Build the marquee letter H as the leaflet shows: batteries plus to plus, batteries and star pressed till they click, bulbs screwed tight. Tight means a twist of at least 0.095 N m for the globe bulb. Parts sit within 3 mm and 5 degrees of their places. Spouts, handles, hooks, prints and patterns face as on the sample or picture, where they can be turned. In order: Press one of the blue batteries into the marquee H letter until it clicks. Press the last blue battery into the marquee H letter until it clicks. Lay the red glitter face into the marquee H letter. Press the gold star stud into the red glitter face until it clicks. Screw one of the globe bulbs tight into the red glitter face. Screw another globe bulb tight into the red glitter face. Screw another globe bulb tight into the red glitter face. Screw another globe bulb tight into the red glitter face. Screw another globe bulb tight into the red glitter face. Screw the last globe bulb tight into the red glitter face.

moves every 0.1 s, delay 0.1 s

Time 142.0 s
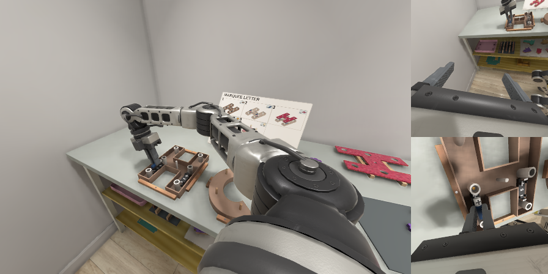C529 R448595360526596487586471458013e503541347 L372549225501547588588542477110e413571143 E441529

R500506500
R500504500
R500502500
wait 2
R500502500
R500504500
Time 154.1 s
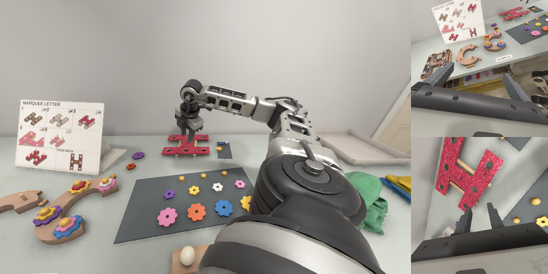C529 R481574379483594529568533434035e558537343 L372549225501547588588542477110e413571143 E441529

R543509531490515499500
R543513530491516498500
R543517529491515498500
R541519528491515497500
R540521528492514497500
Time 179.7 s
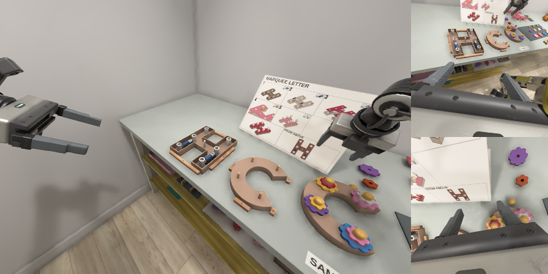C535 R607573331522589540575511435076e626533242 L433547317578556529535500406110e382572256 E509535

R555501489504501494500
R555502489504501494500
R555504490505501494500
R555505490505501494500
R554505489504501494500
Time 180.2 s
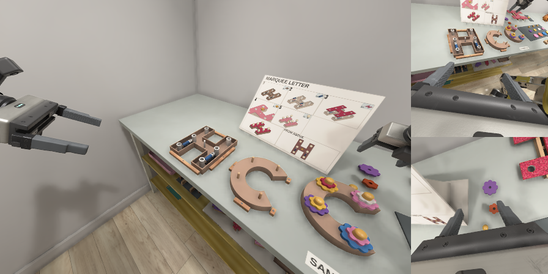C535 R636574325532582547575508435076e629535227 L433547317578556529535500406110e382572256 E509535

R554506489504501494500
R554507490504501494500
R554508490504501494500
R554508489504501494500
R554509489504501494500
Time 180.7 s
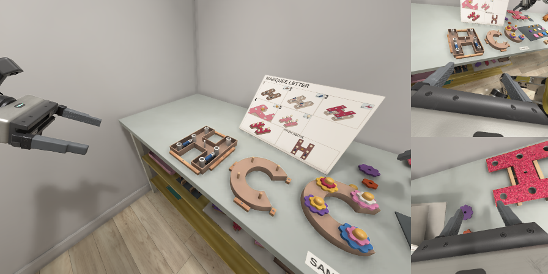C535 R666578320541575552575504434076e629536220 L433547317578556529535500406110e382572256 E509535

R554509489504501494500
R553510490504501494500
R550510490504501494500
R543508491504501495500
R534506493503501496500
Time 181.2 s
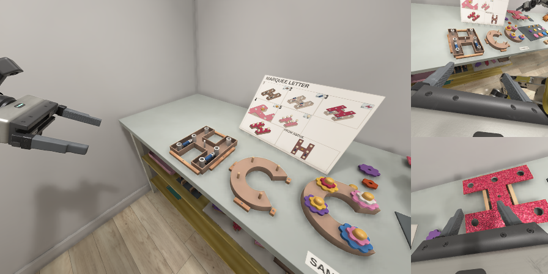C535 R694583314550566556574501433076e629538223 L433547317578556529535500406110e382572256 E509535

R525505496502501497500
R517504498501500498500
R511502498501500498500e500499506 Le499500500
R507501499
R504500499
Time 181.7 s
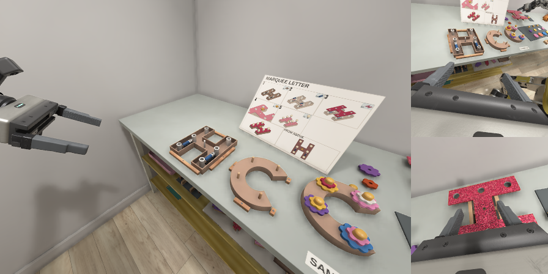C535 R704585312553562558574500433076e629538227 L433547317578556529535500406110e382572256 E509535

hold
R501500500
R501500500
hold
hold
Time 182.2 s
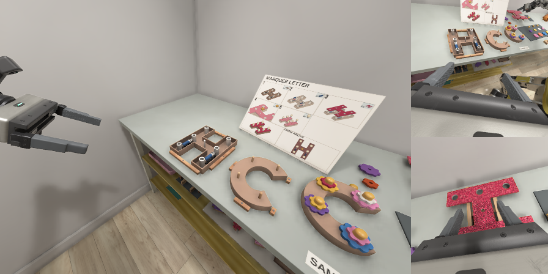C535 R705585312553562558574500432076e628538227 L433547317578556529535500406110e382572256 E509535

hold
E491500
E468499
E435497
E402495
E380494
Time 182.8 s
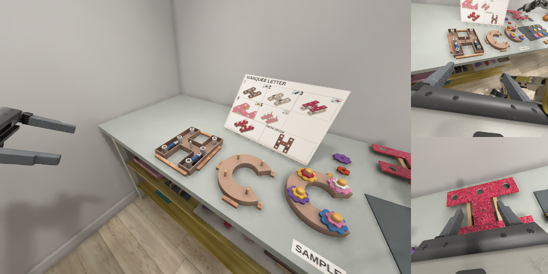C535 R689585344543562566583500445076e627539248 L420547306572556541550500413110e379572237 E500535

E375494
E389495
E419497
hold
hold
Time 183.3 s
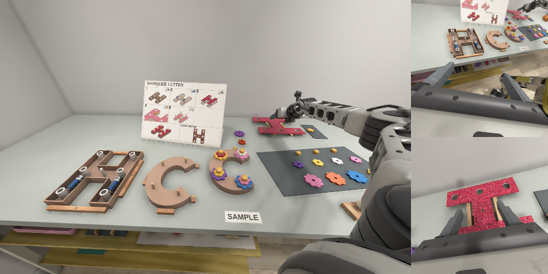C534 R592585430499562579600500501076e594539315 L389548248537556574590500455110e394573168 E466533

hold
hold
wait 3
R500504502
R501509505
R501516509
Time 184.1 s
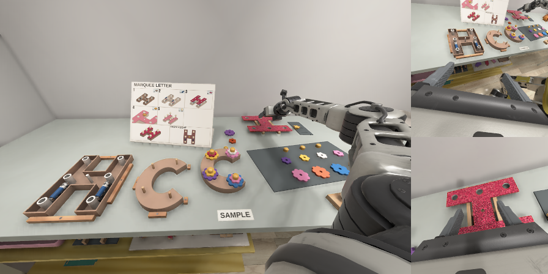C534 R588586432498562579600500503076e590540319 L389548245535556575591500458110e395573166 E465533

R501519511
R500518509
R500514505
R500510501
R500506500
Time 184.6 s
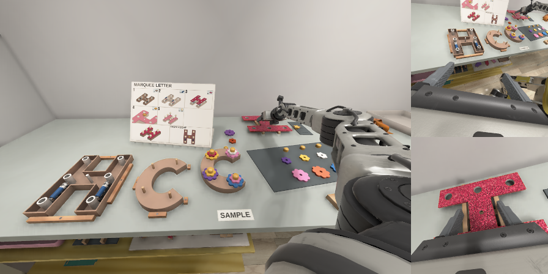C534 R588595436498562579600500503076e584545323 L389548245535556575591500458110e395573166 E465533

R501503500
hold
R500501500
hold
hold
R500500500500501500479
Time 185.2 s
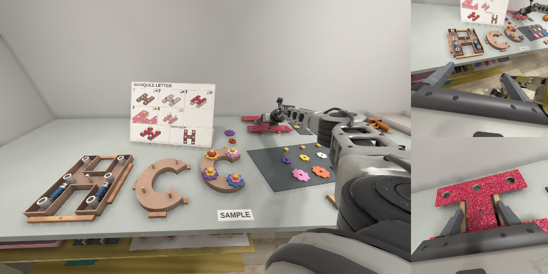C534 R588596436498562579600500503076e584545323 L389548245535556575591500458110e395573166 E465533

hold
hold
hold
R500499500
R500493500500500500495
R499485499500499500500
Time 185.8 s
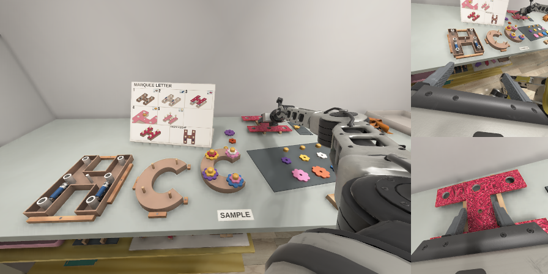C534 R588596436498562579600500502059e584545323 L389548245535556575591500458110e395573166 E465533

R497478492500498500500
R492474483500496500500
R486477469500493500500
R480482458500490500500
R477484452500488500500
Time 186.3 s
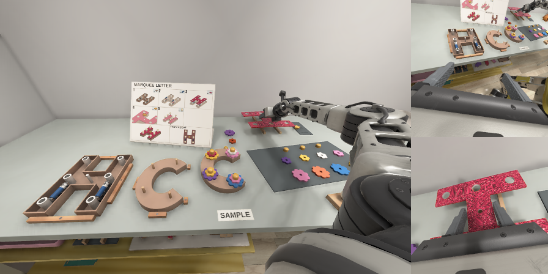C534 R585585429494562578600500508059e594539315 L389548245535556575591500458110e395573166 E465533

R476485451500487501500
R475486451499487501500
R474487451499486500500e521498465
R471487452500485500500e517500466
R470488452500484501500e514500467
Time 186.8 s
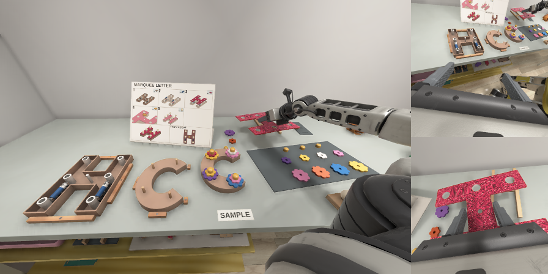C534 R571576401475561575595499532059e611535291 L389547245535556575591500458110e395572166 E465533

R469490452499483500500e511498470
R467490453499482500500e508500475
R465491454500482500500e507501476
R464492456500482501500e505502480
R462493458499481500500e503502487
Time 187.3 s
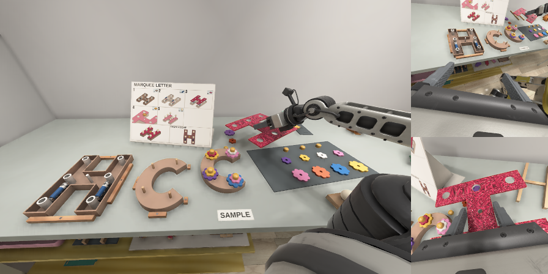C534 R556572378456561565582499557059e615535279 L389548245535556575591500458110e395573166 E465533

R459494461499481500500e501503495
R456495465500482500500e500502502
R454496469500482501500e498502510
R451498472500482500500e495501519
R448500475500482500500e492500527
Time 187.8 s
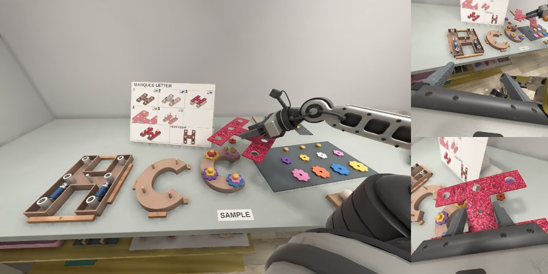C534 R531569357435562545557500582059e615536280 L389548245535556575591500458110e395573166 E465533

R447500478500483500500e489500534
R447501480500484501500
R447501483500486501500
R446501484500487500500
R446502486500488500500
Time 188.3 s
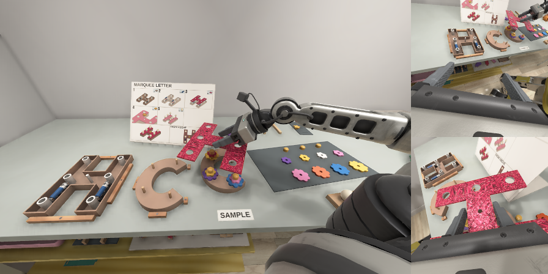C534 R503569346425561524531500595059e606536300 L389548245535556575591500458110e395573166 E465533

R446503488500490500500
R446503491500491500500
R446503492500491500500
R446504492500492500500e456501536
R447505492500493500500e452500532
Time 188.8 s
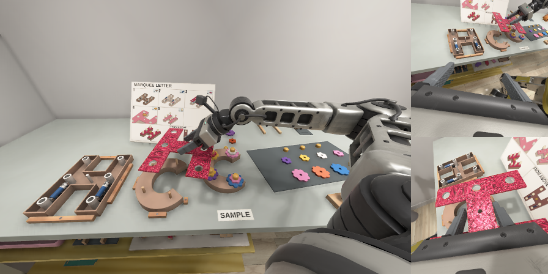C534 R477570340422562511514500599059e590537319 L389548245535556575591500458110e395573166 E465533

R448506492500494500500e451500527
R448506493500495501500
R449506494500496501500 L500500500
R450508495500496500500
R450509496
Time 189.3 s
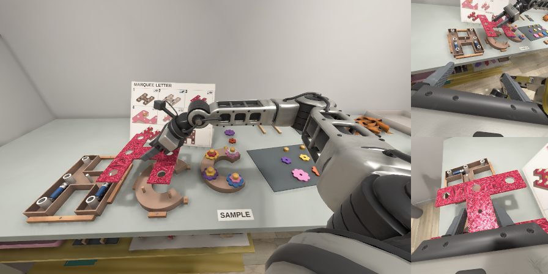C534 R446574336421562501502500600059e559538334 L389548245535556575591500458110e395573166 E465533

R450509496500498500500
R451509496
R452510497501499500500e453502499
R452510497
R452510498500499501500
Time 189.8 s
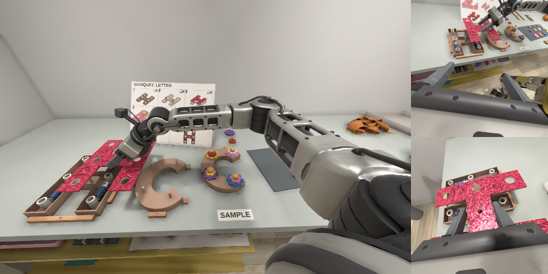C534 R419579333422562499498500600059e532541335 L389547245535556575591500458110e395573166 E465533

R452510498
R454509498
R461508498501500500500
R469506499
R478504501500500500500
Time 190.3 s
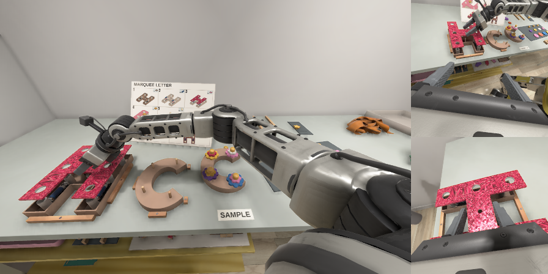C534 R396584331421562497497500600059e509545327 L389547245535556575591500458110e395572166 E465533

R484503500
R490503500
R494502500
R497500501
hold
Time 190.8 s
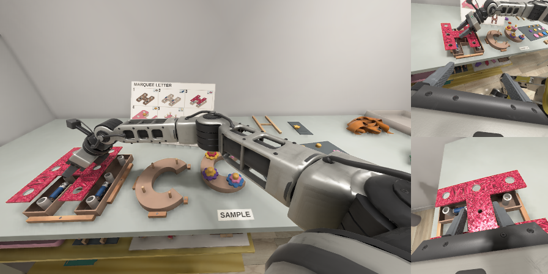C534 R389585331421562497497500600059e504546324 L389547245535556575591500458110e395573166 E465533

R500500500
hold
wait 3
R504501499
R510503497
R516505495
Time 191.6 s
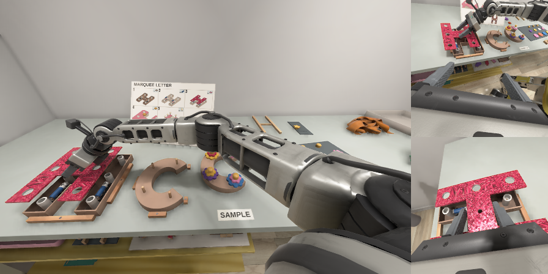C534 R390585330421562497497500600059e506546325 L389547245535556575591500458110e395573166 E465533

R519506494
R516504495
R510503496
R505501498
R502501499
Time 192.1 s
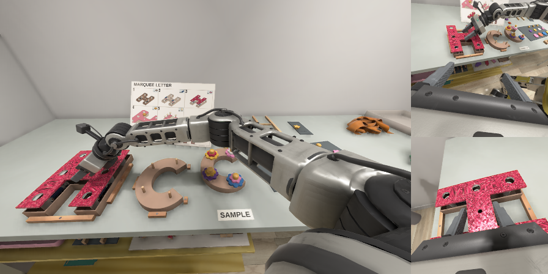C534 R397587328421562497497500600059e512546328 L389547245535556575591500458110e395573166 E465533

R501503500
R500505499
R500508500
R500509500
R500509500
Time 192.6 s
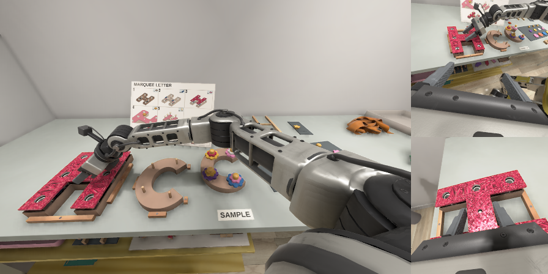C534 R398589328421562497497500600059e513547328 L389547245535556575591500458110e395573166 E465533

R500507500
R500505500
R500503500
R500503500
hold
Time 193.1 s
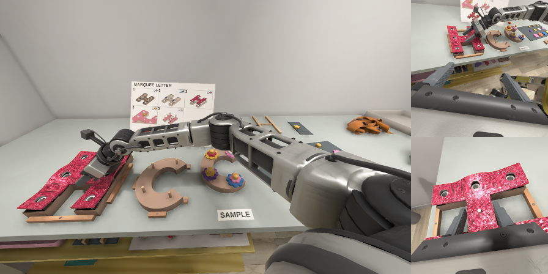C534 R398592328421561497497500600059e512549328 L389547245535556575591500458110e395573166 E465533

hold
hold
R501503500
R501502500
R502502499
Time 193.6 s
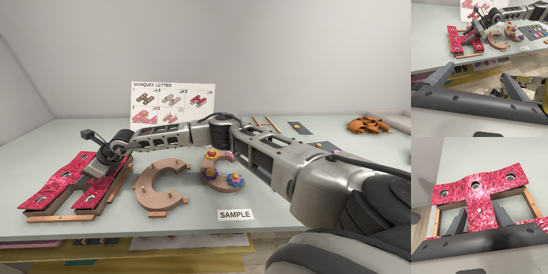C534 R398592328421561497497500600059e513549328 L389547245535556575591500458110e395573166 E465533

hold
hold
hold
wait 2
R501502500500500499512
hold
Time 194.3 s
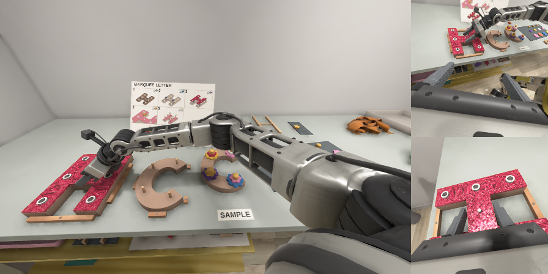C534 R398592328421561497497500600062e513549328 L389547245535556575591500458110e395573166 E465533

hold
hold
R499495500
R499488500
R505480502
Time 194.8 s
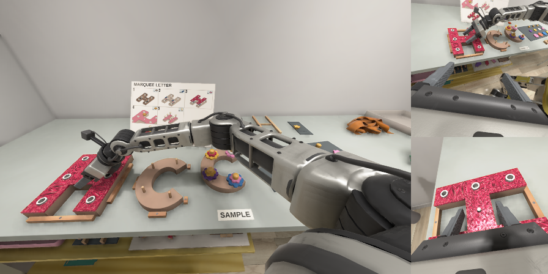C534 R398591328422562497497500600071e513547328 L389547245535556575591500458110e395573166 E465533

R515475506500502499500
R527472511500504498500e525476512
R537473514500506496500e534474513
R544477517500507495480
R547480517500508495500
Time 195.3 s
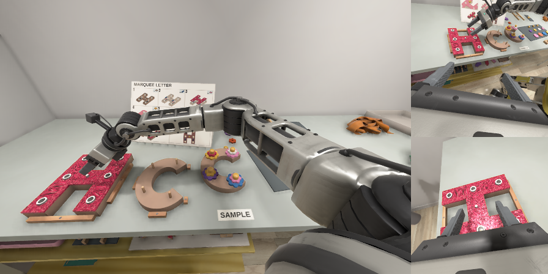C534 R411577333424565503504500600065e527536334 L389546245535556575591500457110e395572166 E465533

R548482517499508496500
R549487516499508495500
R550491516499509495500
R552494515498509495500
R553496515498509495500e543493496
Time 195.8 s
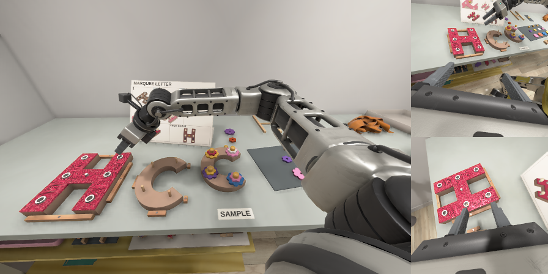C534 R434569340430570513518500598051e545531336 L389546245535556575591500458110e395571166 E465533

R553498515498509495500e542494493
R553498515498510495500e543495490
R553499515498510495500
R552496515498509495500
R553497514498509495500
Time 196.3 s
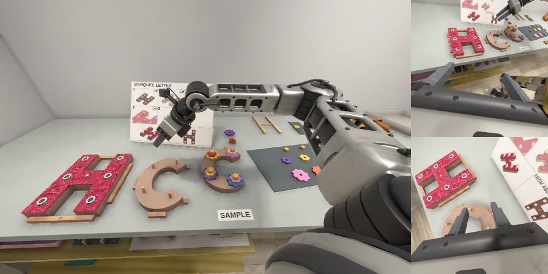C534 R465569349440577522536501593051e572530329 L389548245535556575591500458110e395573166 E465533

R551497514498509495500
R547497513499509495500
R536498510499507496500
R521499506
R508500503500501499500
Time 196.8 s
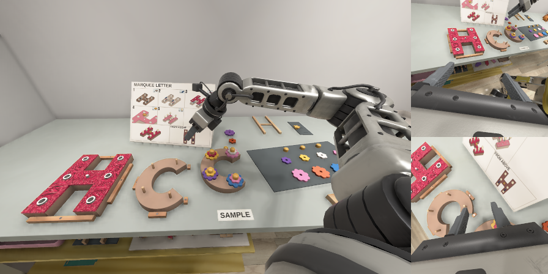C534 R488568355449581528549500587051e585531323 L389548245535556575591500458110e395573166 E465533

R502500501
R500500500
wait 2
B500500502
B500500509
B500500519
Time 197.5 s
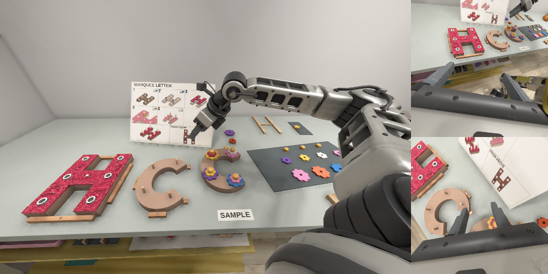C534 R490568356450582529550500587051e586532322 L389548245535556575591500458110e396573165 E465533

B500500529
R499500500 L500500499500499500500 B499500538
B499500547
R499500499 B499500555
L499500500 B500500562
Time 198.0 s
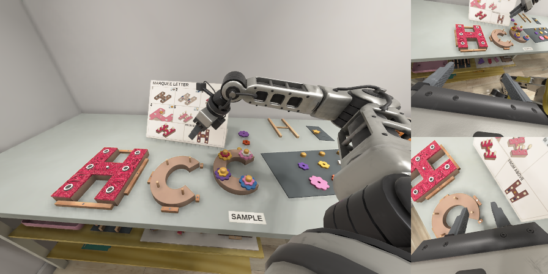C534 R490568356450582529550500587051e586532322 L389548245534556576591500458110e396573166 E465533

B500500568
B499500573
R499500500 B499500577
L500500499 B499500580
B499500582
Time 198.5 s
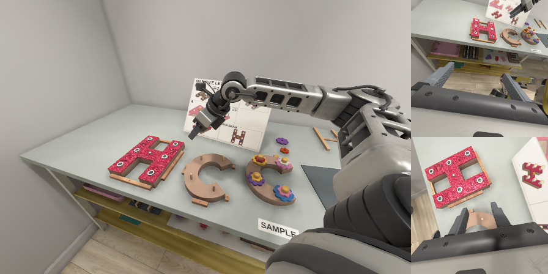C534 R489568356450582529550500587051e583532324 L389548245534556576591500458110e397573162 E465533

B499500582
B499500581
B499500579
B499500576
B500500571
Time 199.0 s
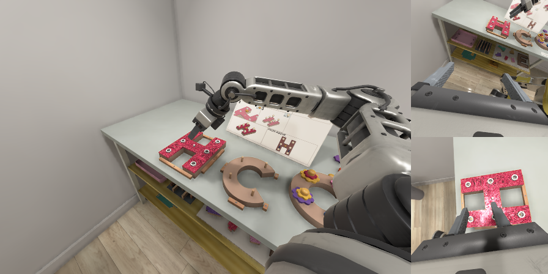C534 R489568356450582529550500587051e586532322 L389548245535556576591500458110e396573166 E465533

B500500565
B499500559
R501499500 B499500551
L501500501 B500500543
B500500534
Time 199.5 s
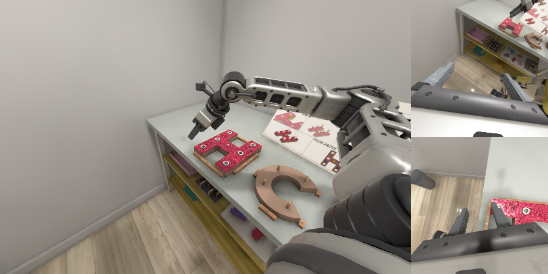C533 R489568356450582529550500587051e585532323 L389548245535556576591500458110e396573164 E465533

R501501500 B500500524
B499500514
R502500500 L500500501
R501500500 B494500502
B485500503
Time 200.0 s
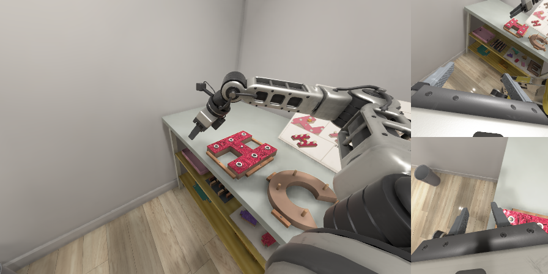C534 R490568356450582529550500587051e587532321 L389548245535556575591500458110e396573165 E465533

B474499505
B464499507
B456500508
B449500510
R500499500 B442500511
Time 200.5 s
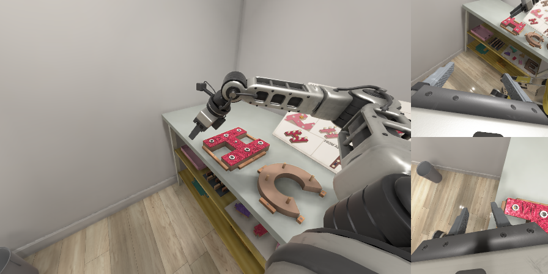C534 R490568356450582529550500587051e586532321 L389548245535556575591500458110e395573166 E465533

B437499512
B433499513
B431499514
B430499514
B431499513
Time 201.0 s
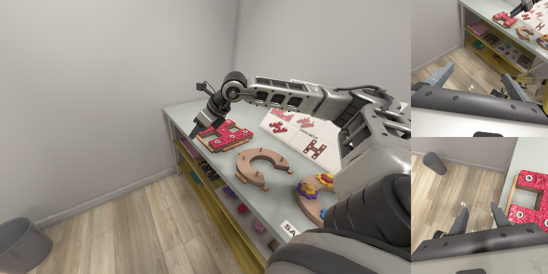C534 R490568356450582529550500587051e588532319 L389548245535556576591500458110e398573162 E465533

B433499513
B436499512
B440499512
B446500510
B453500509
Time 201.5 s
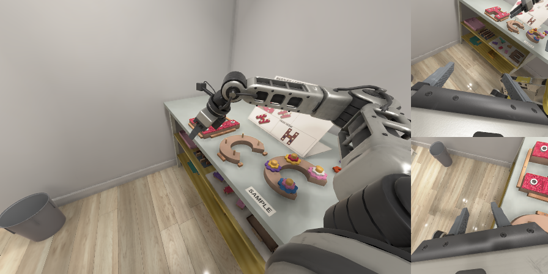C533 R490568356450582529550500587051e586532322 L389548245534556576591500458110e395573166 E465533

B462500507
B471500506
B480500504
B490500502
B497500497
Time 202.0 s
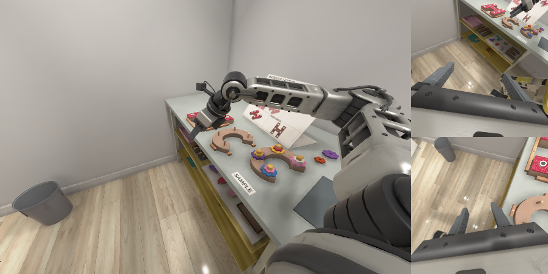C533 R490568356450582529550500587051e586532322 L389548245534556576591500458110e395573166 E465533

B500500486
B500500472
R502500500 B499500458
L501500501500501500500 B498500446
R501500500500501500500 B498500436
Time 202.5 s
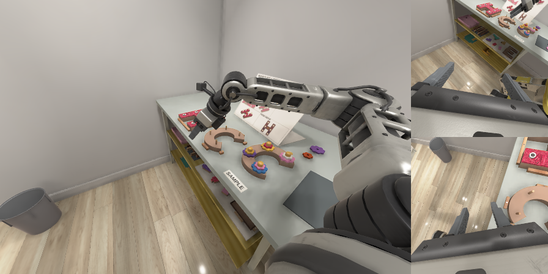C534 R490568356450582529550500587051e587532322 L389548245535556575591500458110e396573166 E465533

L500499501 B498500430
B498500426
R501500500 B498500425
B498500426
B498500431
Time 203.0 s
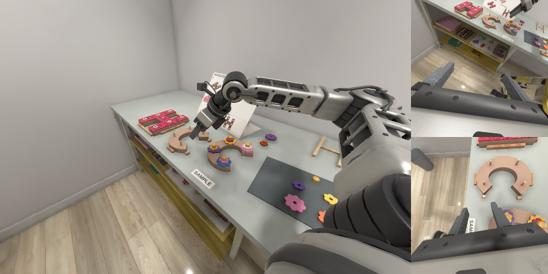C534 R490568356451582529551500586051e590532319 L389548246535556575591500458110e394572169 E465533

B498500438
R499500500 B498500448
B499500460
R499500500 L500500499 B500500474
R499500500 B500500488
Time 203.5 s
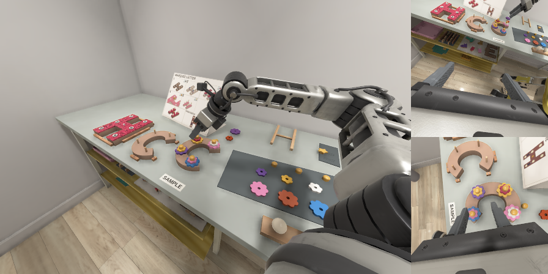C534 R490568356450582529551500586051e587532321 L389548246535556575591500458110e395572166 E465533

R498500500500499500500 L500501499
hold
hold
hold
E499499
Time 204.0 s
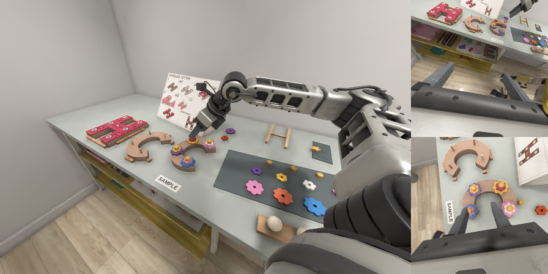C534 R490568356450582529550500587051e586532322 L389548245535556575591500458110e395573166 E465533

E486497
E459493
E425488
E397484
E384482
E389483
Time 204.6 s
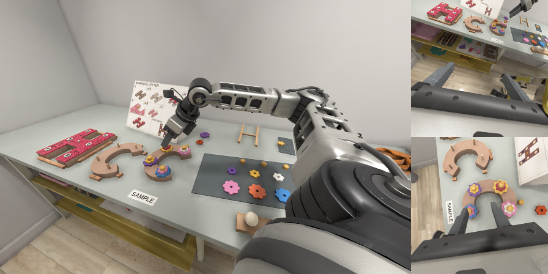C531 R450569347444582512520500598051e553533344 L389549210510556582599500488110e420574136 E447530

E413487
hold
hold
hold
hold
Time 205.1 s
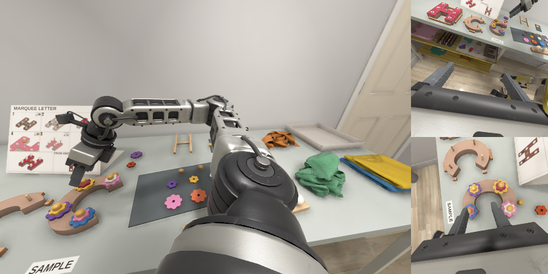C527 R411570321443582491484500599051e508534355 L402550172480556581597500524110e457575114 E426527

hold
hold
hold
R508500508499502498500
R517500518497505496500
R527500530496508494500
